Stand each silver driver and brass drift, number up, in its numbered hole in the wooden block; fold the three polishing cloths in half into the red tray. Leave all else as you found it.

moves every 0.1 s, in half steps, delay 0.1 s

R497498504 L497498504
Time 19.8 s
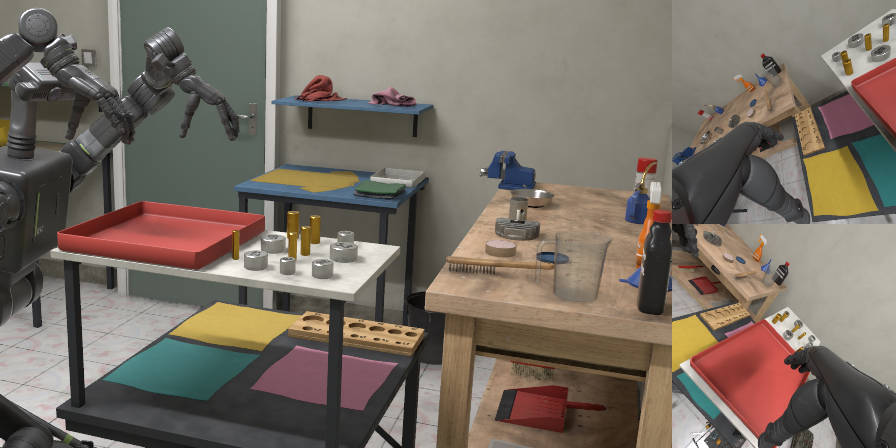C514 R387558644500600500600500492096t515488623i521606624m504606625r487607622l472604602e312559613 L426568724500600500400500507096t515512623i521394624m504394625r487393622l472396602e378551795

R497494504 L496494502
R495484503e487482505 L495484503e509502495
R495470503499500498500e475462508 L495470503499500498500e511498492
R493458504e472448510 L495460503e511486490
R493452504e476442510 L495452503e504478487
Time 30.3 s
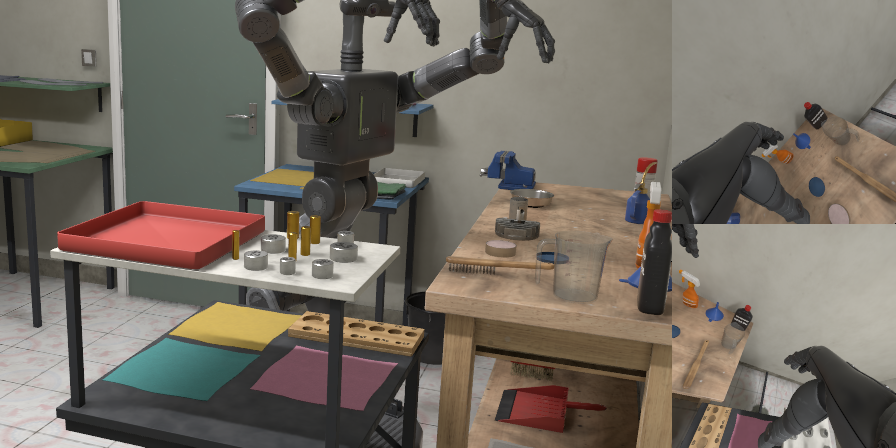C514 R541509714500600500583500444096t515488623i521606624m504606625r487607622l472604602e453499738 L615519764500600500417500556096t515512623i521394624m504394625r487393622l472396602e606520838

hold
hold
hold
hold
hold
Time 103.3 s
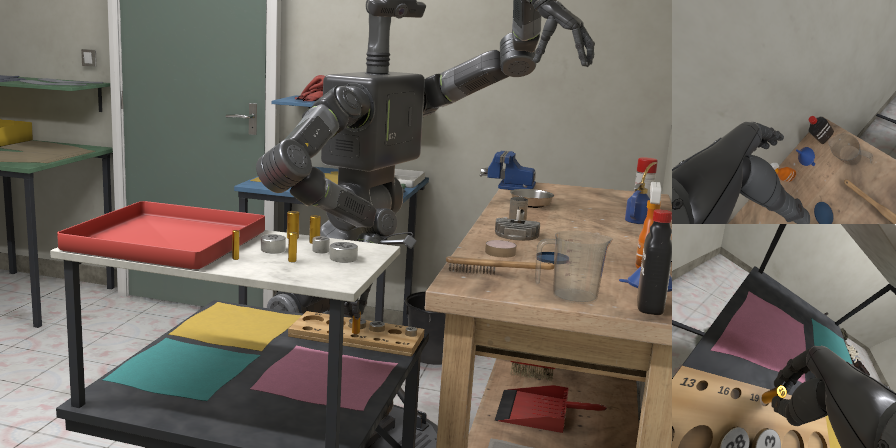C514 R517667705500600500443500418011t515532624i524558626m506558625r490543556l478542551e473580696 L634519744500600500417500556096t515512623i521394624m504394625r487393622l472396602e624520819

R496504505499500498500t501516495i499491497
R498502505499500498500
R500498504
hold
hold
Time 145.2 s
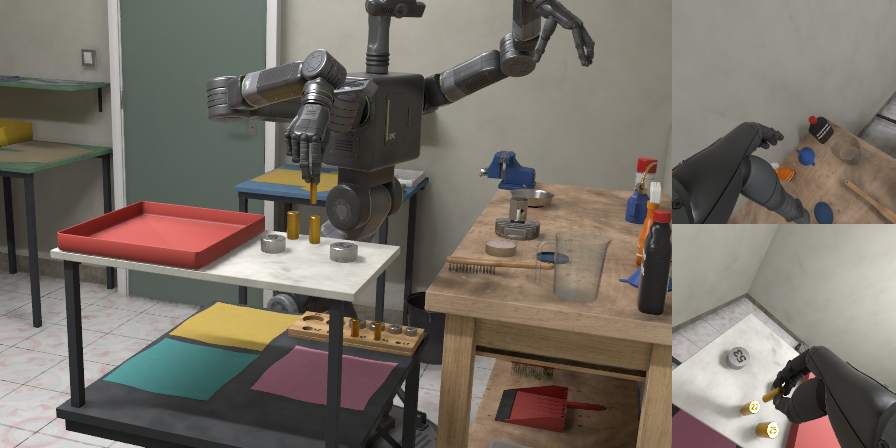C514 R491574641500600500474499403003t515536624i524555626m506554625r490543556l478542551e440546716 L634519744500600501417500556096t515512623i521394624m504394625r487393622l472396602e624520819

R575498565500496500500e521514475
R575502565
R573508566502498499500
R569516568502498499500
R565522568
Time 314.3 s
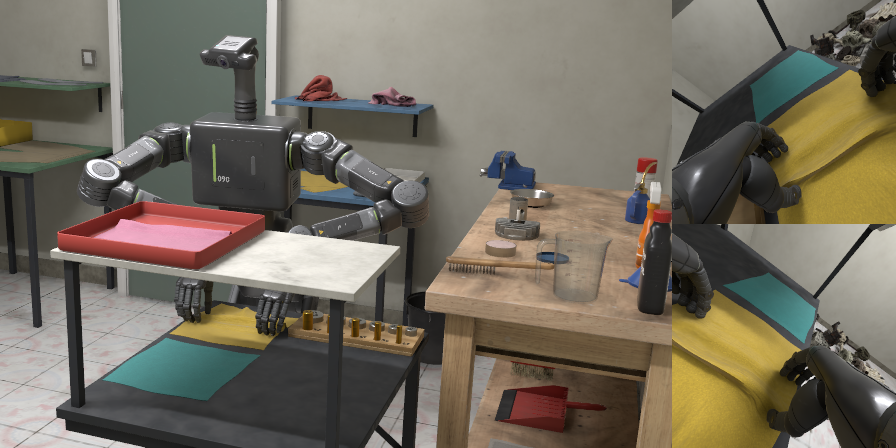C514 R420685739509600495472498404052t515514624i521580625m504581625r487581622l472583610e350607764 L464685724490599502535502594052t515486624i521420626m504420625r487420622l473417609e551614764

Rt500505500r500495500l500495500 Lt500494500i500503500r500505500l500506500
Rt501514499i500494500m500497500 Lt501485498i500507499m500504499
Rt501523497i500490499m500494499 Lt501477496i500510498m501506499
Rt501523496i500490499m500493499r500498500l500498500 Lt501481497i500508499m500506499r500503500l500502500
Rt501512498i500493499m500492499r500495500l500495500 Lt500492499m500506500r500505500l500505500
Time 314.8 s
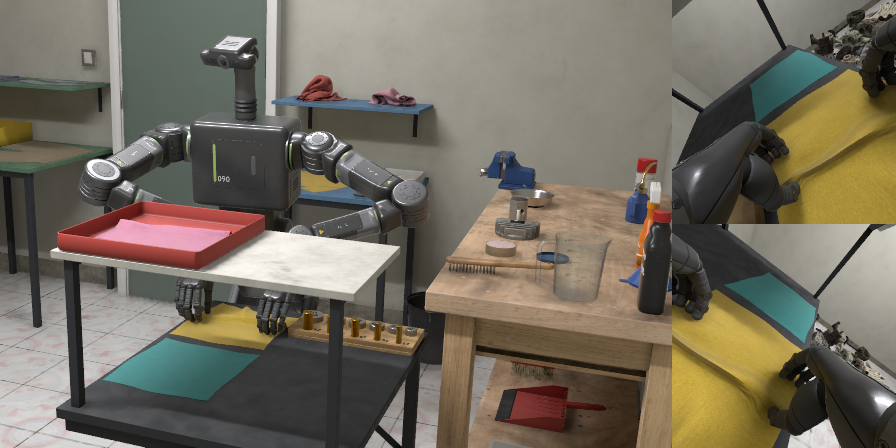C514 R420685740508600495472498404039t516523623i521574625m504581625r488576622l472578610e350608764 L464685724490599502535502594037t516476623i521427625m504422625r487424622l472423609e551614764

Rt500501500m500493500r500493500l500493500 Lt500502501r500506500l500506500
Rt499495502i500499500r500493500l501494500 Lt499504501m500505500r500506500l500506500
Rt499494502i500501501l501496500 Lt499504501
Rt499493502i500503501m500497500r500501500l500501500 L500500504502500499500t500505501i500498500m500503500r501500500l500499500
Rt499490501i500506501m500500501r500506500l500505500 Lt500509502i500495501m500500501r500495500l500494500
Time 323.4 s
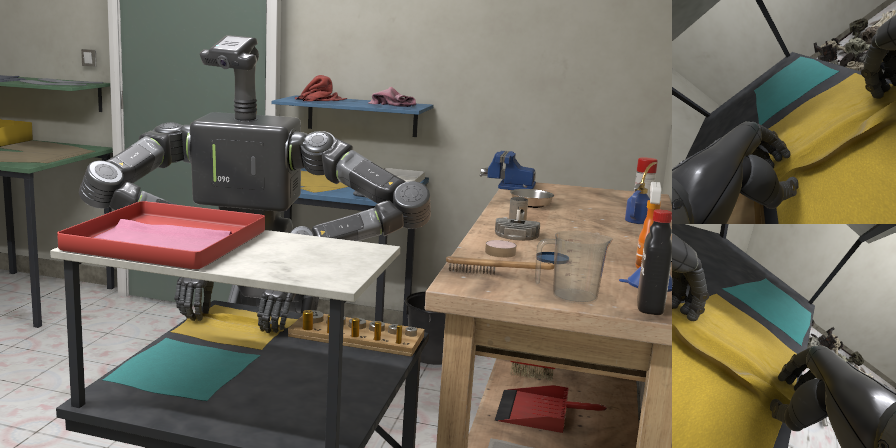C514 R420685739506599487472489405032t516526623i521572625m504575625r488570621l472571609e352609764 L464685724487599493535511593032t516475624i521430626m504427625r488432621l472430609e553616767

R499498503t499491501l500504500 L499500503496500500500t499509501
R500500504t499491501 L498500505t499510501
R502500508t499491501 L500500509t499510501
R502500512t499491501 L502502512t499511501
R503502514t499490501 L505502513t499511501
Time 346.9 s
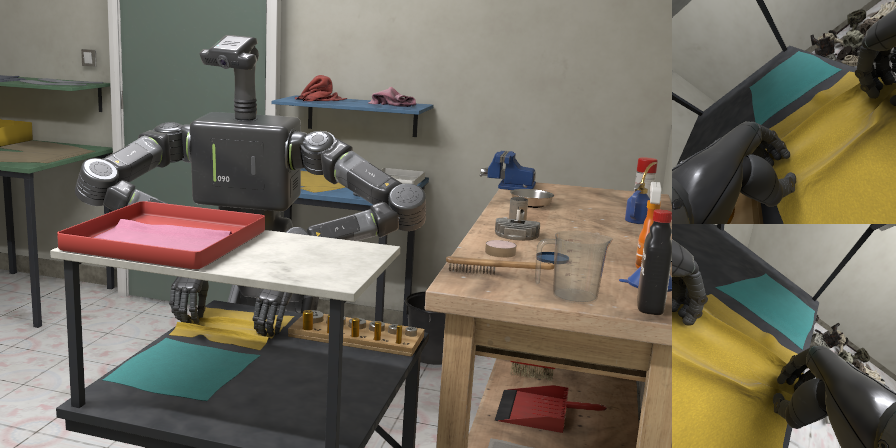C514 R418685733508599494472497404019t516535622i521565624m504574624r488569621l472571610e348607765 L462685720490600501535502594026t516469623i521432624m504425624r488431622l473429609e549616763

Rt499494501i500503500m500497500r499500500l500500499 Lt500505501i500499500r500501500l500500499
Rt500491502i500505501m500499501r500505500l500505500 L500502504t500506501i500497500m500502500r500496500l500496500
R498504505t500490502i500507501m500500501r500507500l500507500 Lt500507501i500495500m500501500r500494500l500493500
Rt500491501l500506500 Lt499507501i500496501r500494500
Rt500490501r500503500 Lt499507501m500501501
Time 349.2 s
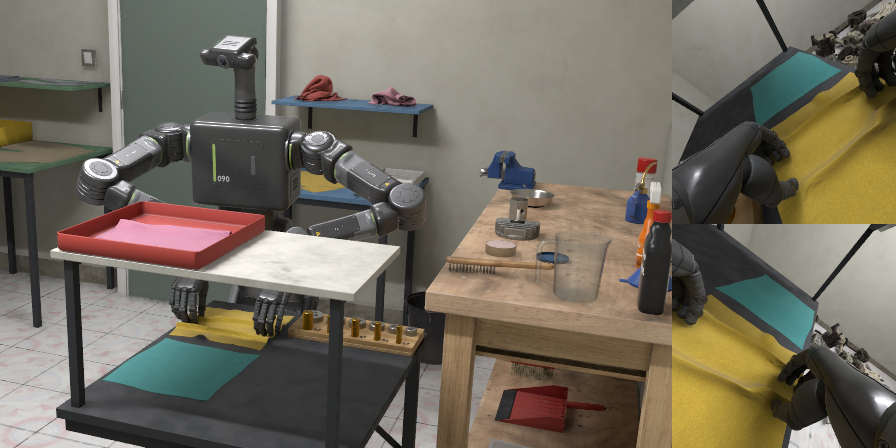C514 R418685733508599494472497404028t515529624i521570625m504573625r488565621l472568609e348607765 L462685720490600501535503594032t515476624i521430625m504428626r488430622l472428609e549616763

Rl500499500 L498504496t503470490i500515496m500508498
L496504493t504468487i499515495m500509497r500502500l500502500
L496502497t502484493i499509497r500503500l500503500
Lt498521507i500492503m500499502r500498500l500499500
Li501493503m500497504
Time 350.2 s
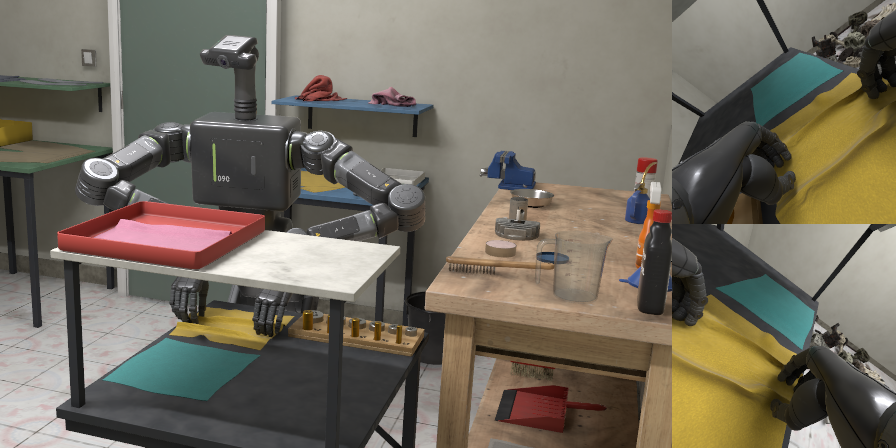C514 R418685733508599494472497404028t516528624i521570626m504573625r488565621l472567609e348607765 L461685719490599500535504594015t515466623i521435626m504438624r488433622l473432609e549617763

R498498501500500500500 L498498501500500500500t500510503m500493503
Lt500511502m500493502
Rm500498500r500499500 Lm500494502
Ri500499499 L500502504t500508501m500495501
hold
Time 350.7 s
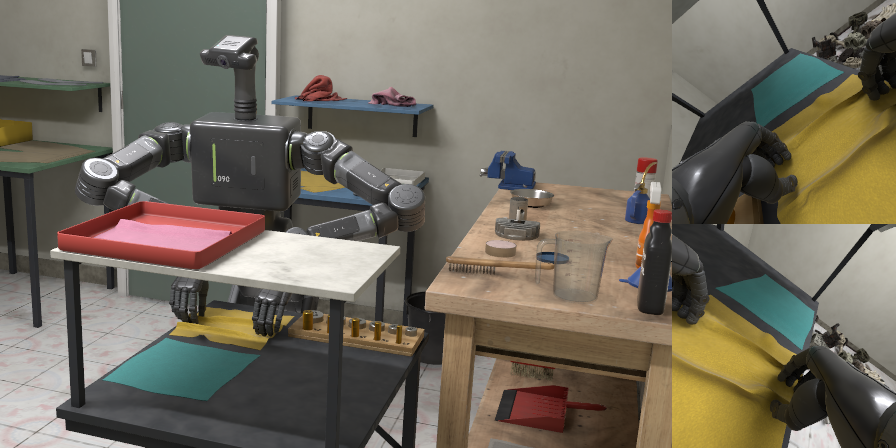C514 R418685733508599494472497404029t516527624i521570626m504570625r488565621l472567609e348607765 L461685719490599499535504594024t515472625i521435626m504433626r488434622l473432609e549617762

R499498503i500499500m500499500 L500502504t499505500i500501499m500499500r500501500l500501500
R499492503r500501500l500501500 L500494504i500501500m500501500
R499484503t499496500i500502500m500501500r500506500l500505500 L500486504t499508500i500497500m500498500r500497500l500497500
R499474503494500501500t500490500i500509500m500508500r500514500l500513500 L499476503496500502500t500510499i500491500m500493499r500491500l500491500
R499470503490500503500t500485500i500514500m500514500r500514501l500518500 L497472504492500502500t500509499i500486500m500489499r500486500l500487500
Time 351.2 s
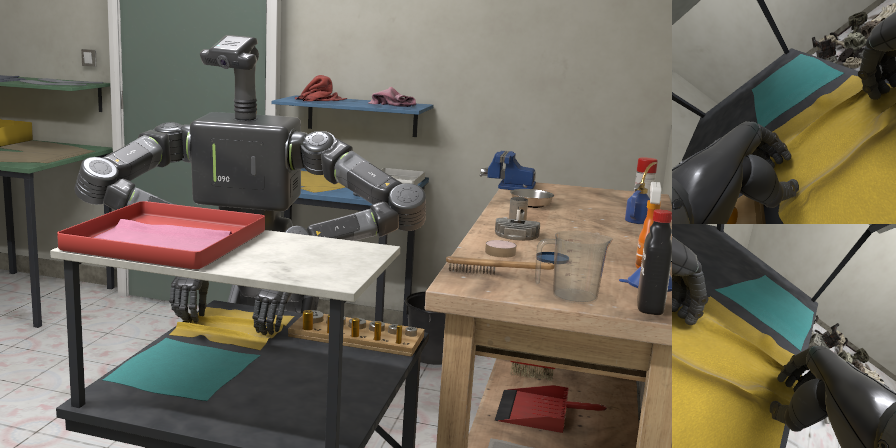C514 R418683733508599494472496404031t515524624i521570625m504570625r488568621l472570609e348606765 L461683719490599500535504594032t514479625i521434625m504431626r488433622l473431609e549616763

R502476504490500503500t500485500i500514500m500515500r500516500l501514500 L498476510492500502500t501511499i500483500m500486499r500485500l500484500
R504484503493500504500i500509500r500511500 L498484514494500501500t500509500i500486500m500488500r500487500
R503490505495500503500m500504500 L500490513495500503500i500492500
R501492506494500501500l500502500 L500492513493500504500m500497500l500498500
R499494507492500502500l500502500 L501496515492500502500l500498500
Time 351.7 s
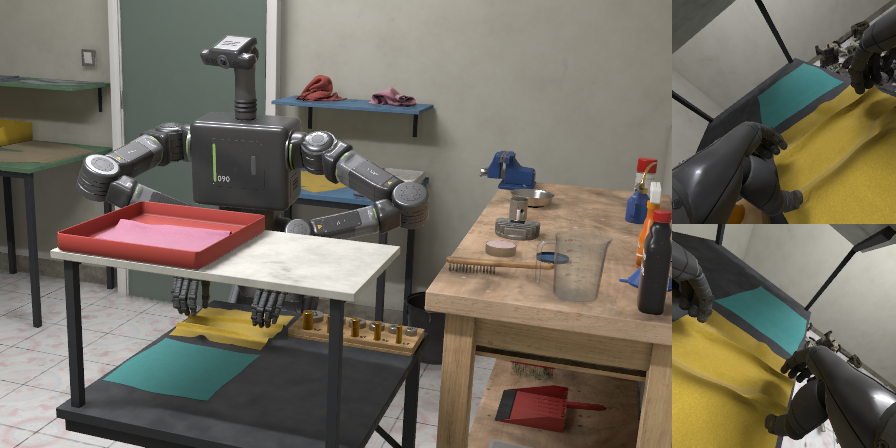C514 R418679734505599487472489405063t515508624i521586625m504586625r487587622l473587609e349604764 L462679721487599493535511593063t515492624i521414625m504414626r488414622l472413609e551615765

R501498506492500502500 L501498515494500501500r500499500
R500502504 L503500514496500502500
R500504504498500501500 L504502512496500502500
R498506505 L502506512
R500510504 L501510511
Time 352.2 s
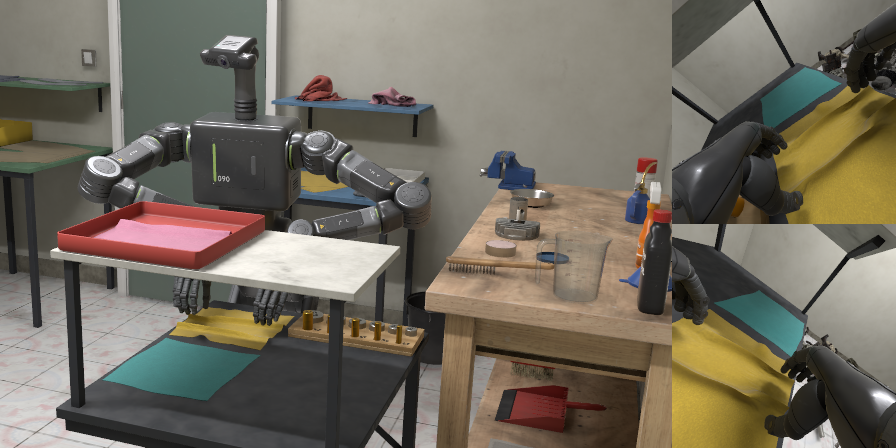C514 R419679735504598482472484405064t515507624i521586625m504586625r487587622l473589609e351605764 L462679724486598489534516593064t514492624i521414625m504414625r488413622l472411609e553616768

R499512503 L502514508
R498514501 L500516504
R498514501 L499514503
R499512503 L499510503
R499510503 L499508503
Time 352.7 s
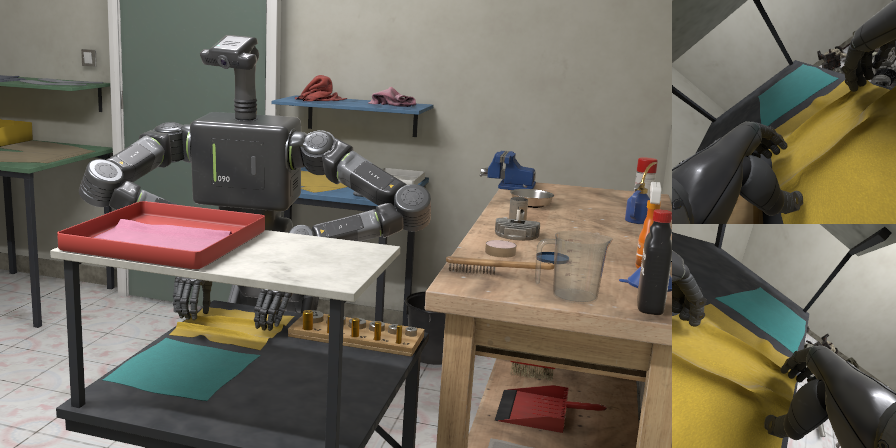C514 R419683735504598482472484405064t515507624i521586625m504586625r487587622l473589609e351607764 L463683725486598489535516593064t514492624i521414625m504414625r488413622l472411609e553618768

R499506503 L499506503
R500504504 Lt501500500
R501502506 L500506504
R503502510 L502506508
R503502514t500497500 L503504510t502502501
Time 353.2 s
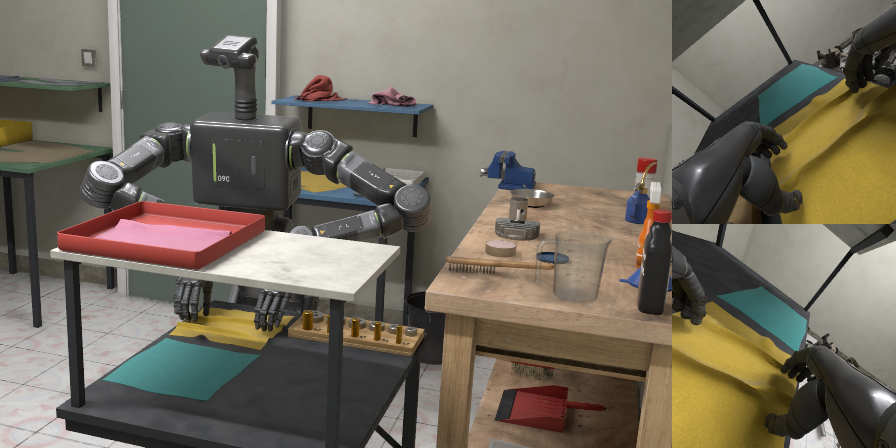C514 R419684735504598482472484405061t515510624i521586625m504586625r487587622l473589609e352609764 L463684726486598489535516592062t514491624i521414625m504414625r488413622l472411609e553618769

R505502518 L502504512
R506500520t501494500 L503504514t502505501
R505500522t501493500 L504504516t502507500
R505502522 L504504516t502510500
R505502522t500493500 L503504519t502512500
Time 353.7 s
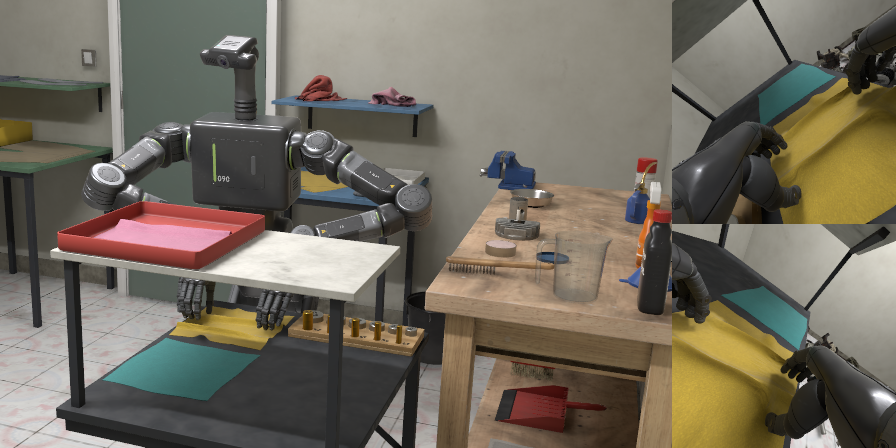C514 R420684739504598482472484405061t515510624i521586625m504586625r487587622l473589609e353610764 L464684727486598489535516592057t515486625i521414625m504414625r488413622l472411609e554618770

R506502524 L503504519t501513500
R506502524t499492500 L505504518t501514499
R506502524t499491500 L505506518t501515499
R505502522 L505506518t500515499
R505502522t499491500 L503506519t500515499
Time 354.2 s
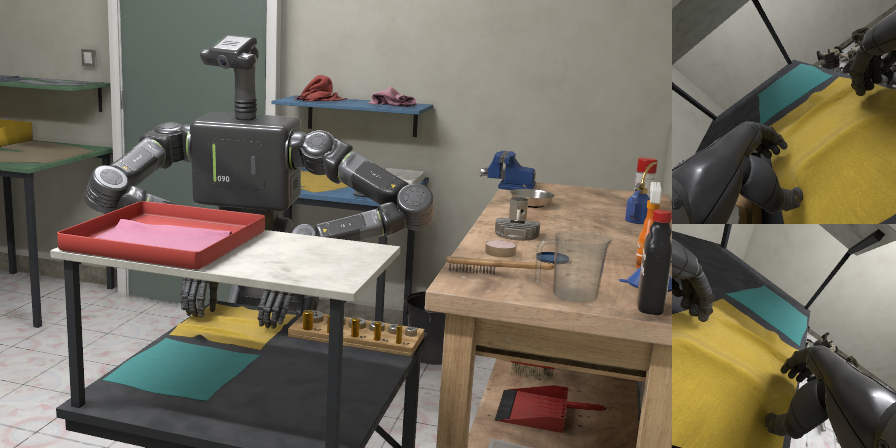C514 R422684744504598482472484405062t515509624i521586625m504586625r487587622l473589609e355611764 L465684730486598488535516592060t516489624i521414625m504414625r488413622l472411609e555618771

R506502520t499491500 L504506516
R505502518t499491500 L504506516t499515499
hold
Lt499514499
Lt499514498
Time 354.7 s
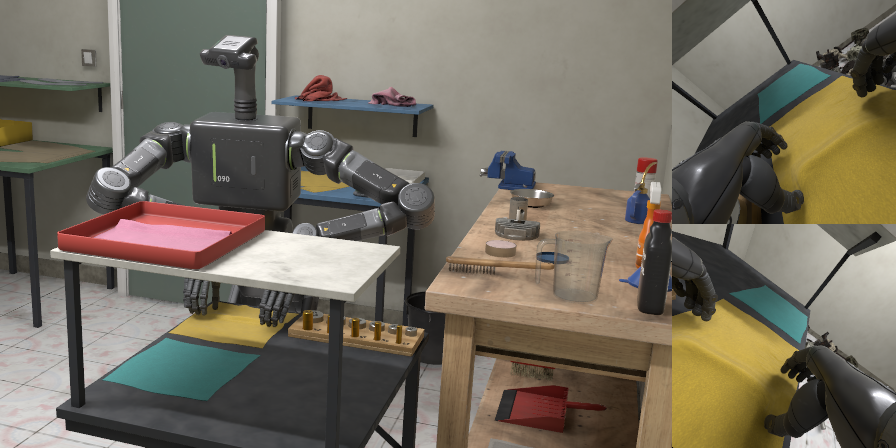C514 R423684747504598482472484405063t515508625i521586625m504586625r487587622l473589609e356612763 L465683733485598488535516592063t516492625i521414625m504414625r488413622l472411609e556618773

hold
Rt500496499i500497500m500497500r500497500l500499500 Lt499507499i500503500m500503500r500502500l500501500
R499496507t500501499i500495500m500495500r500495500l500496500 L501500506t499500500i500505500m500505500r500505500l500503500e501494497
R498490505t500502500 L501492506t500499501l500503500
R498484496502500499500t500505500r500497500l500497500 L499486498504500498500t500497500l500503500
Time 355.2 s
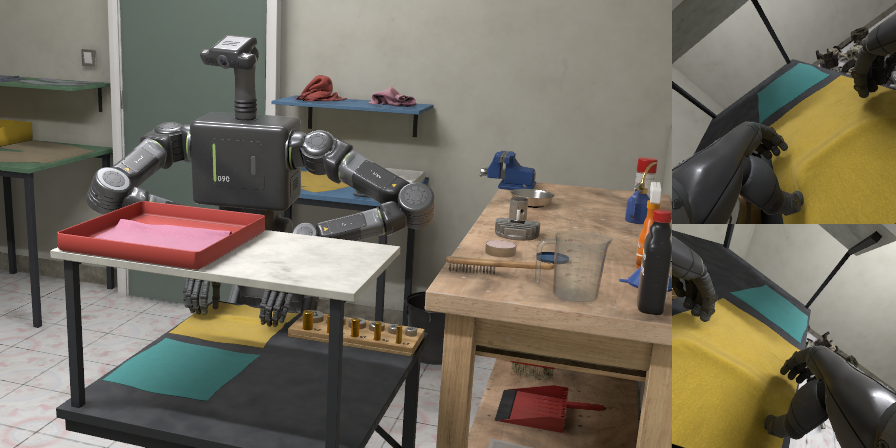C514 R423684747504598483472485405061t515507624i521583625m504584625r487584622l473587610e356612763 L465684733486598489535515593062t515493624i521416625m504416625r488415622l472413610e556617772

R494484489505500497500i500498500r500495500l500495500 L496484488507500496500t500495500
R487488480509500495500t500511500i500494500m500497500r500494500l500494500 L493488479509500495500
R480494470512500496500t500501500i500499500m500499500r500501500l500501500 L493494470510500497500i500502500m500502500r500504500l500504500
R480500465512500496500i500502500r500503500l500503500 L493500465510500497500t500493500i500505500r500501500l500501500
R481504467510500497500t500497500i500503500m500501500 L494504467510500497500t500498500i499500500m500500499
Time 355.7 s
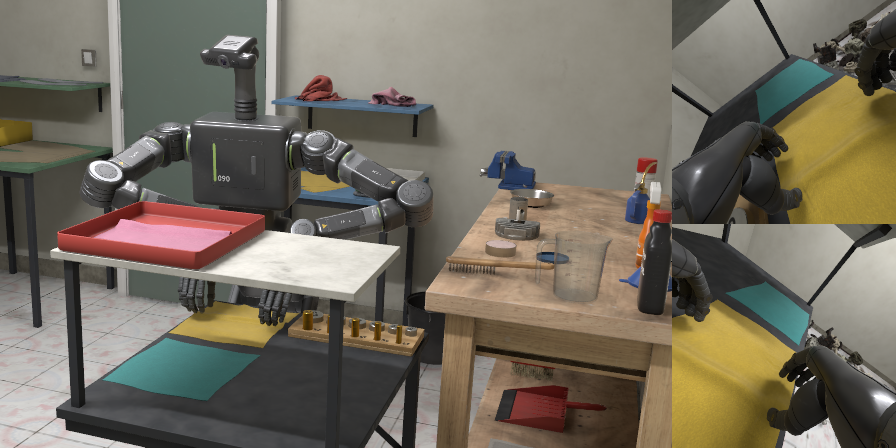C514 R421681743506599489472491405047t515516625i521578625m504580625r488578622l473580610e351608764 L465681729488599495535509593055t515489624i521419625m504419625r488419622l472417610e554615769

R482508471507500496500 L497506472507500496500i500499500m500499500
R487510480505500497500 L496510479505500497500t500502500
R493512490 L496512488
R496512497 L499512498
R499512503 L501510502
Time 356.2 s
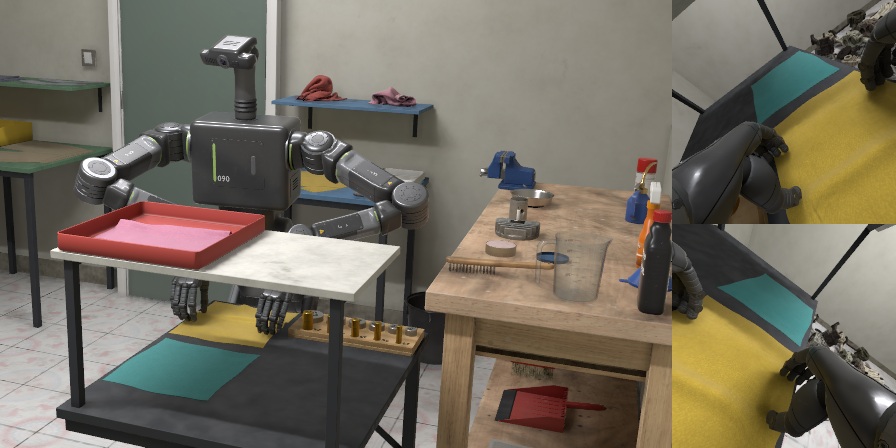C514 R417684737509600495471498404053t515513624i521580625m504581625r487581622l473583610e347606766 L464684722490600502535502594053t515487624i521420625m504419625r488419622l472417610e551615765

R499508503 L499508503
R499504503
R498504501t500501500i500498500m500498500r500498500l500499500 L499506503t500499500r500502500l500501500
R497504499t500505500m500499500r500494500l500494500 L498506501t500493500i500503500m500502500r500506500l500506499
R496504497t501512499i500494500m500497500 L497506499t501486498i500507499m500504499
R495504496t502522496i500490498m500495499 L496506497t502475496i500512498m500507499
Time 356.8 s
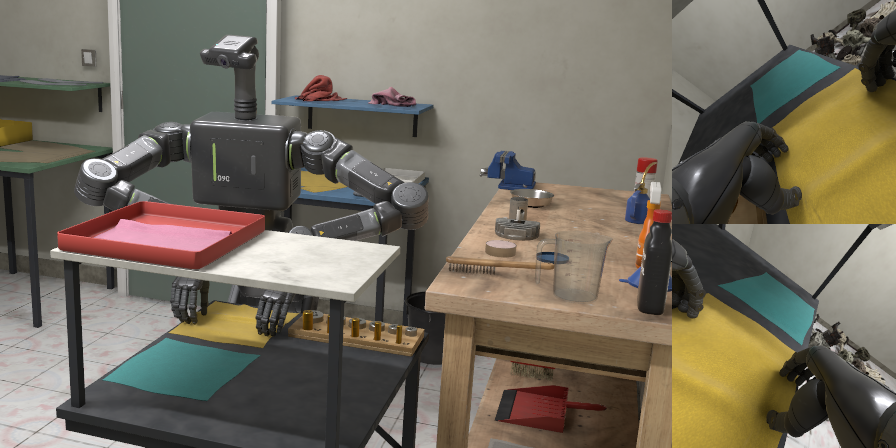C514 R418685737509599495472498404051t515513624i521579625m504580625r487579622l473581610e347608766 L464685722490600501535502594053t515487624i521420625m504419625r488421622l472419610e551616765

R496504493t503532492i499485497m500491498r500498500l500498500 L497506495t503464491i499516497m500510498r500502500l500501500
Rt503532490i499484497m500488498r500496500l500496500 L497506495t503466490i499516497m500512498r500504500l500503500
R497502499t501515495i500490498r500494500l500494500 L497504499t501484495m500511499r500507500l500506500
R497500499t499500501i500497500m500492500r500492500l500493500 L498504501t499501502i500504500r500508500l500509500
Rt498492505i500500501r500492500l500493500 L499504503t499508505i500501501m500507501r500508500l500508500
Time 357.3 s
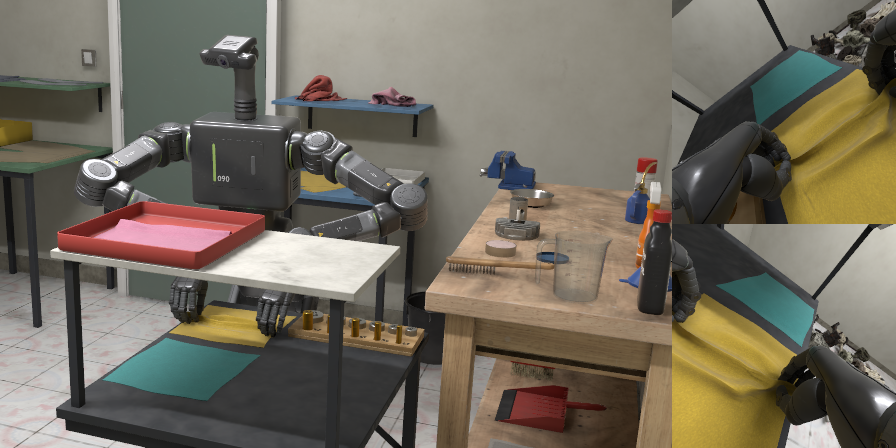C514 R417686735508599495472497404006t518546617i520562623m504572624r488573622l473575610e347608766 L463686721490600501535503594005t518453616i520439622m504427623r488427622l472425609e550616764

Rt498490505i500501501m500498501r500492500l500494500 Lt498511505i501499501m500505501r500506500l500506500
Rt499491504i500502501r500494499l500495500 L500504504t499510504r500505500l500504500
R497502504t499494502i500502501m500498501r500495499 Lt499507502i500498501l500503500
Rt500495502i500502501l500498500 Lt499513503i500493502m500500501r500494500l500494500
Rt500496501i500502501m500499501 Lt499515502i500489501m500495501r500491500l500489500
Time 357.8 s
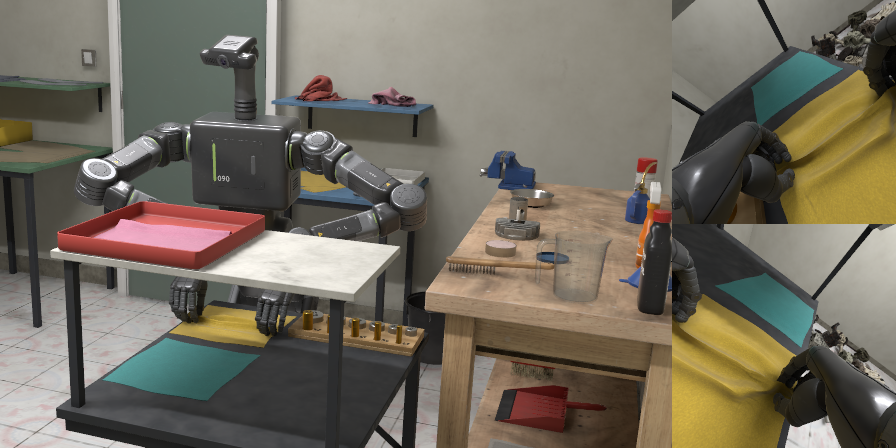C514 R417685735508599494472497404014t516536622i521563624m504567624r487563621l472565610e347607766 L463685720490600500535503594015t516464622i521438624m504432625r488438622l472436609e550617764

Rt500496501l500499500 Lt500514502m500494501r500490500
Rr500499500 Lt500514501i500495500m500493501
Lt500514501m500493501
Rt500497501 Lt500515501
Lt500514502m500494502
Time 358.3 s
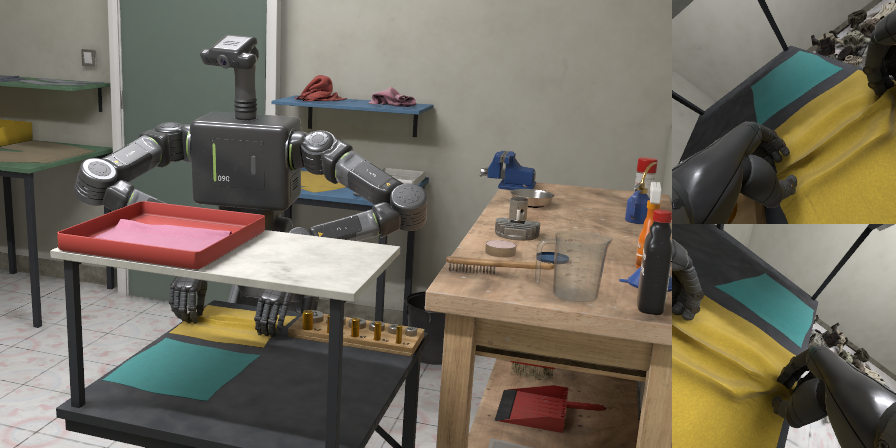C514 R417685735508599494472497404018t515532623i521565625m504567625r487561621l472564610e347607766 L463685720490600501535503594031t515473623i521427625m504429624r488427622l472425609e550617764

Lt500513502
Lt499513502m500495502
Rl500499500
Lt499509501i500501500m500497501r500502500l500502500
R500498504t500496501i500501501r500501500l500501500 L501502506t500501500m500499500r500505500l500505500
R500490504r500503500l500504500 L501494506t501489498i500507499m500503499
R500478504496500502500t499491500i500507500m500505500r500511500l501509500 L501482506496500502500t500492498i500504499m500502499r500501500l500501501
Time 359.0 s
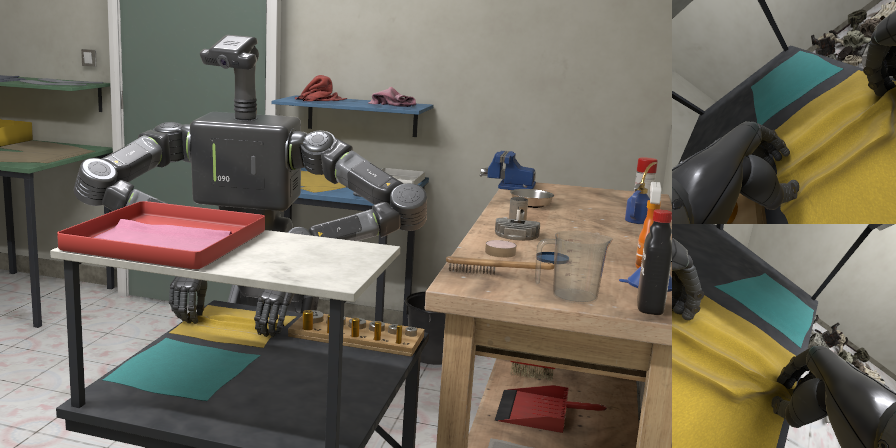C514 R417685735508599495472497404020t516531624i521565625m504567625r488561621l472563610e347607766 L463685720490600501535502594037t515479624i521428625m504426625r488429622l472427609e550616764

R499468503490500503500t500486500i500512500m500511500r500514500l500512500 L500470504490500503500t500503500i500494500m500495500r500491500l500493501
R505468504490500503500t500482500i500517500m500516500r500517501l500515500 L497470508490500503500t499518502i500484501m500487501r500484500l500484500
R509474504492500502500t500484500i500515500m500515500r500514501l500517500 L495474512492500502500t499520502i500483501m500487501r500485500l501487500
R509482504492500502500r500511500 L497482511492500502500m500492500r500490499
R505490506492500502500 L499490512493500504500l501498500e507494505
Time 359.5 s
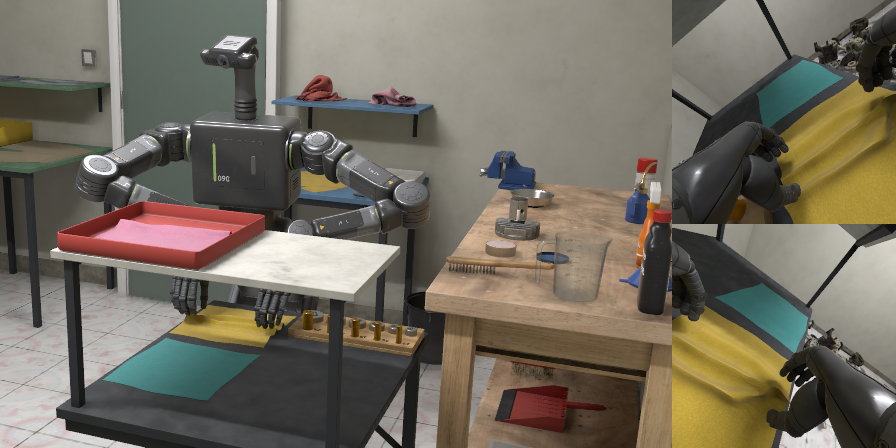C514 R418679735506599489472491404055t515512624i521582626m504582625r487581622l472582610e348605765 L463679722488599495535508593054t515487625i521418626m504417626r488418622l472415610e552615766

R502496508492500502500l500501499 L499494512493500504500l500497499
R500498509495500503500 L501496511494500501500
R500500509495500503500l500502499 L501500511494500501500
R499504507l499504499 L503504510
R501508506 L503508510
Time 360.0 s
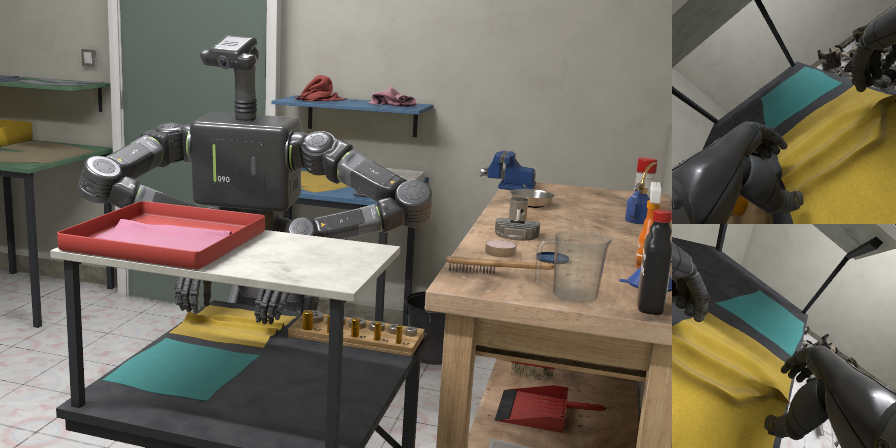C514 R419678736504598483472485405064t515507624i521586626m504586625r487587622l473586610e351605764 L463678724486598489535515593064t514493625i521414626m504414625r488413621l472411609e554615768

R500510504 L500510509
R500514504l500501500 L499514507
R499516503 L500516504
R499516503l500499500 L499516503
R499512503 L499512503
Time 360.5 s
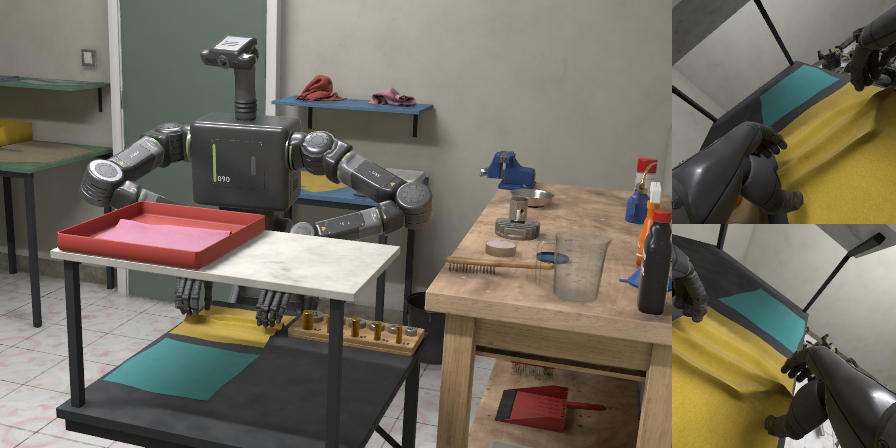C514 R419681737504598482472484405064t515507624i521586626m504586625r487587622l472589609e352608764 L464682725486598489535516592064t514493625i521414626m504414625r488413621l472411609e554616769

R499510503 L499508503
R499508503 L499506503
L499506503
R498502505 L500506504
R500502509 L501506506t501501500
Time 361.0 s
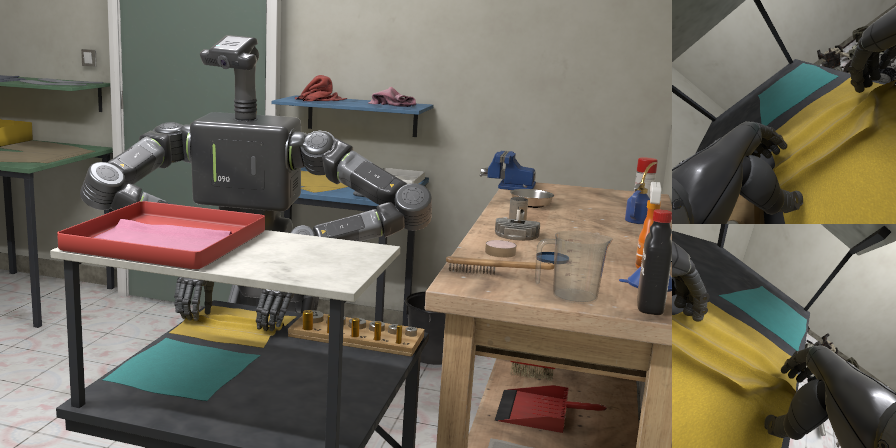C514 R419684737504598482472484405063t515508624i521586626m504586625r487587622l472589609e352609764 L464684725486598489535515593064t514492625i521414626m504414625r488413621l472411609e553617769

R499502512 L500506509
R501502515 L499506512
R500502518t500496500 L499506516t502504500
R501502520t500495500 L500506518
R499502521t499493500 L500504518t503508500
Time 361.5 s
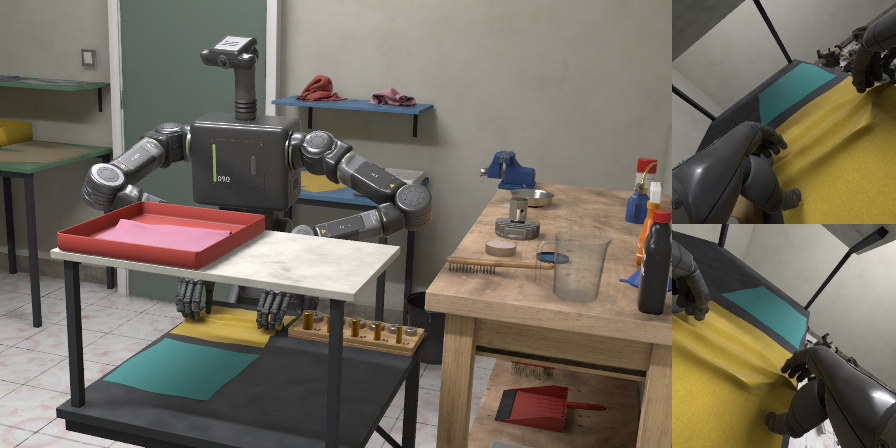C514 R420684740504598482472484405060t515511624i521586626m504586625r487587622l472589609e352610764 L464684727486598489535515592059t513487624i521414626m504414625r488413621l472411609e554618769

R499500521 L500504518t504510500
R500500522t499492500 L499504519t504512500
R501502520t499492500 L499504519t504513499
R501502520t499492500 L499504521t503513499
R501502520 L501504520t503513499
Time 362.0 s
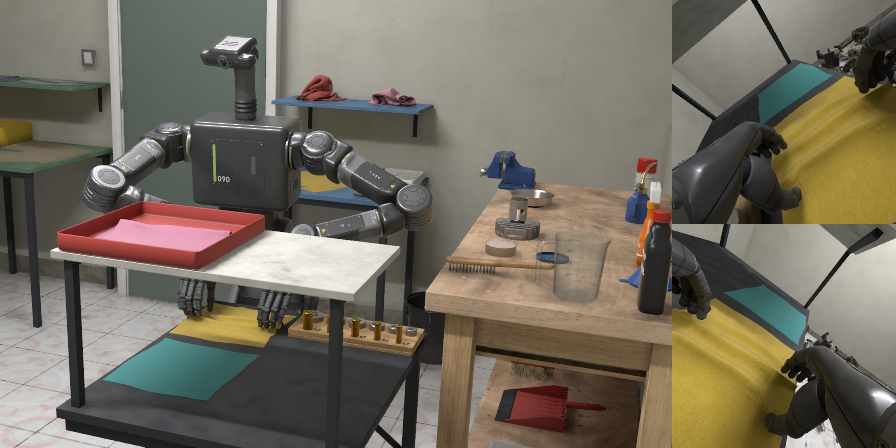C514 R420684744504598482472484405062t516510624i521586626m504586625r487587622l472589609e353611764 L464684730486598488535516592060t515489624i521414626m504414625r488413621l472411609e554618770

R502502521t498491500 L500504518
R501502520 L499504516t502511500
R500502518 L499504516
R498502514 L500506513t501510500
hold
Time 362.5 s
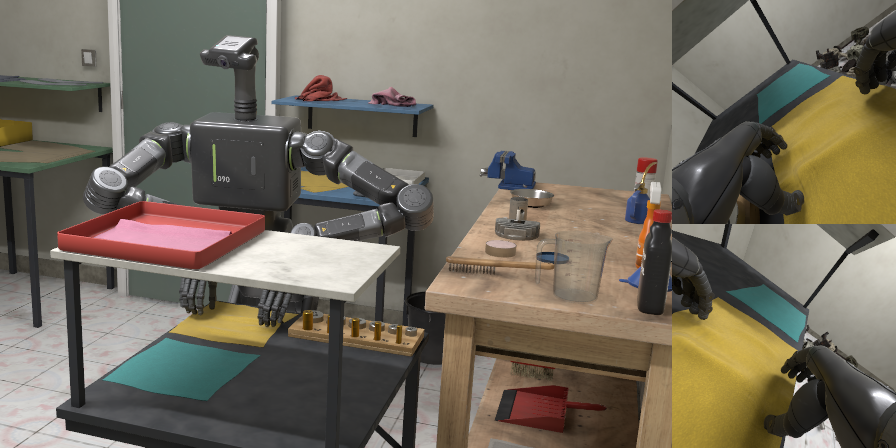C514 R421684747504598482472484405064t515507625i521586626m504586625r487587622l472589609e354612764 L464684733486598489535516592064t516493624i521414626m504414625r488413621l472411609e555618771

R499504507
Rt498494499 L499506507t501511499
Rt498493499m500499500r500499500l500498500 Lt500509500m500501500r500501500l500502501
R498498505t499503500i500496500m500495501r500495500l500494500 L499500507t499497500i500506500m500505500r500505500l500507500
R498492505t500509500m500495500 L499494507t499492500i500509500l500506500
R499486503502500499500i500496500m500495500r500495500l500495500 L499488503502500499500i500504500m500505500r500505500l500504500
R498482496505500497500t500503500i500495500m500495500r500495500l500497500 L499484498505500497500t500496500i500504500m500505500r500505500l500503500
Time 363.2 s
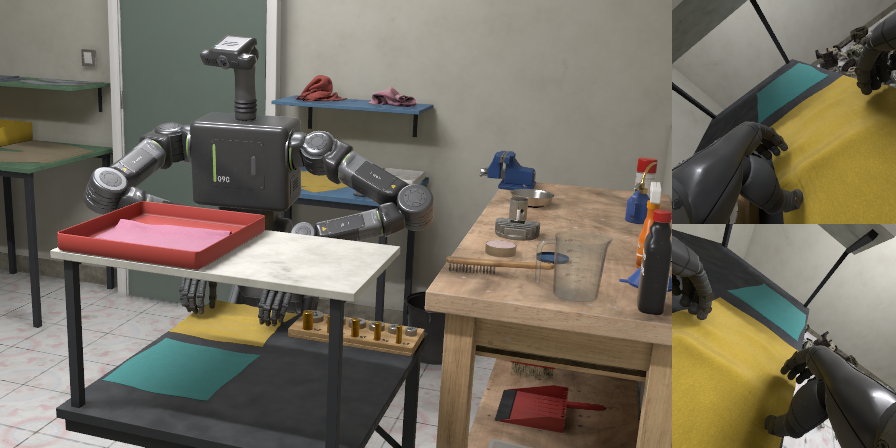C514 R421683748504598483472484405059t515509625i521583626m504582626r487583622l472583609e354612764 L464683734486598489535515593057t515489624i521419626m504417625r488417621l473417609e555618772

R493486490507500496500t500503500m500496500 L500486491508500498500t500501500m500501500r500506500l500505500
R488492486510500497500t500501500i500499500m500499500r500495500l500496500 L501492484510500497500t501492499i500507499m500502499r500507500l500506500
R487500484512500496500t501511498i500496499m500498499r500499500l500499500 L501498479512500496500t500498500i500501500m500502500r500501500l500501500
R489502483512500496500t500501500i500498500m500499500 L501502479512500496500t500492499i500504499m500504499l500498500
R488506486510500497500 L500506482507500496500t500502500i500498500m500501500
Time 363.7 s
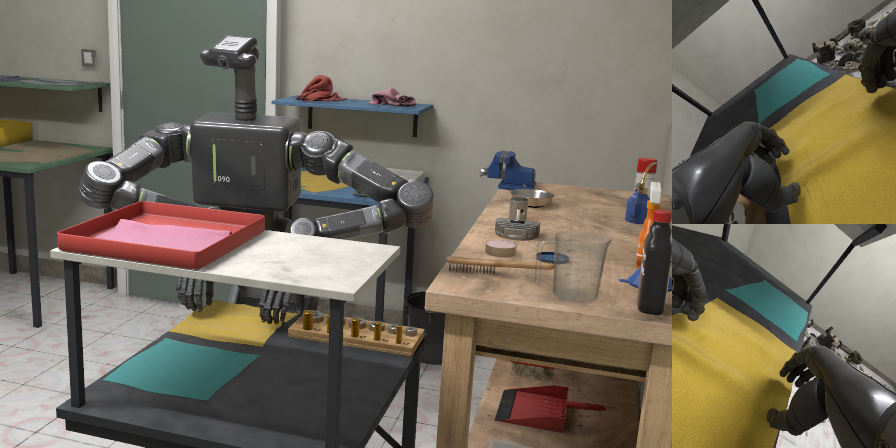C514 R419681746506599489472491405048t515515625i521579626m504578625r487577622l472579609e350609765 L465681732488599496535508593045t515482624i521425625m504421625r488425621l472423609e555616769

R491510491505500497500 L500510487505500497500
R495512494504500498500 L499510494504500498500t500504501
R497512499 L499512498e497498495
R498512501 L499512503
R499510503 L499508503
